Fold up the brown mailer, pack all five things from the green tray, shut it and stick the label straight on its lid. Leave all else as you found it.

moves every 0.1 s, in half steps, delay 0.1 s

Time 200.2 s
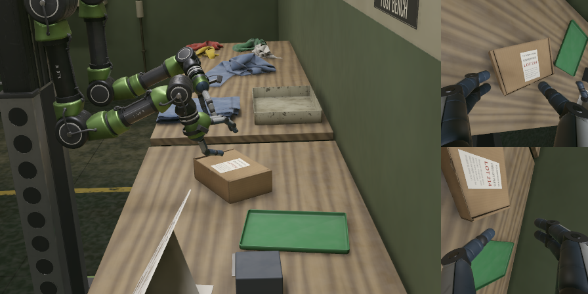C521 R495652664572557540550418528065t500458645i512541646m488541646e382634653 L483652728532590470513464408080t500549646i512452647m488452646e380634763

R496498499
hold
hold
hold
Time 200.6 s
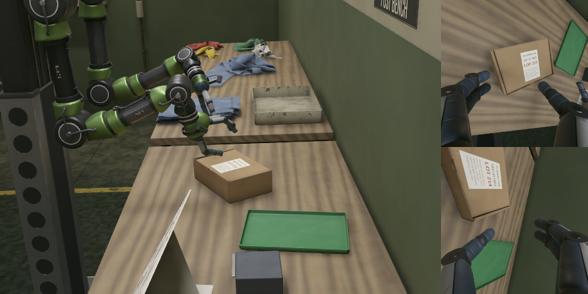C521 R494652664572557540550418528065t500458645i512541646m488541646e381634653 L483652729532590470513464408080t500549646i512452647m488452646e380634763

hold
hold
hold
hold
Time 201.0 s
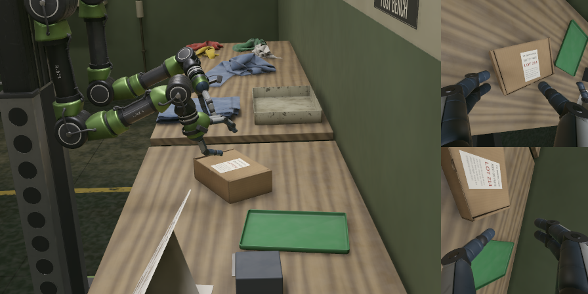C521 R494652664572557540550418528065t500458645i512541646m488541646e381634653 L483652729532590470513464408080t500549646i512452647m488452646e380634763

done
